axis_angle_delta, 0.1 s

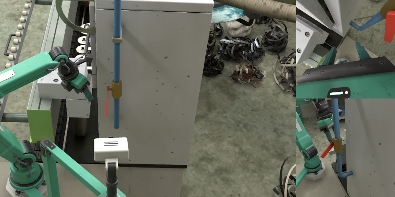R 246 -77 1276, 35 -11 -93, 0 -99 12, 60. Camera -575 -1127 2526, 54 48 -69, 70 -71 5

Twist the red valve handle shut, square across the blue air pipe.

position: -1.0 -2.1 0.5; rotation: -0.54 -0.84 0.00 11.6
